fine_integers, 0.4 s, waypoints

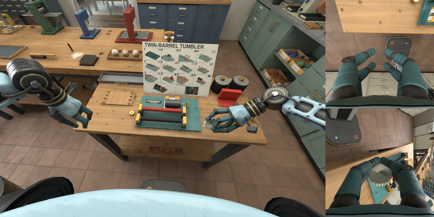R 374 -196 128, -18 71 -68, 18 70 69, 0, tips 19 -5 131, 19 8 130, -19 36 131, -19 -34 131. L 329 340 176, 0 0 -100, 1 -100 0, 18, tips 18 17 131, 19 -17 131, -19 -17 131, -19 18 131. Base. Camera 125 6 582, 58 4 -81, 8 -100 0
37373,-19617,12784,-1409,-26728,-11249,0,1858,-471,13075,1857,842,13031,-1857,3611,13107,-1857,-3362,13078,32921,34015,17574,31408,102,20,1833,1839,1718,13115,1857,-1735,13108,-1857,-1745,13089,-1857,1769,13081,0,0,0

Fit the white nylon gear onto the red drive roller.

39842,-17873,13907,5963,-30343,-10125,29,1858,-269,12987,1857,519,12891,-1857,3073,13006,-1857,-2856,12989,32897,34010,17587,31406,102,8,1812,1841,1738,13130,1857,-1744,13103,-1857,-1666,13080,-1857,1780,13076,20,-2,0
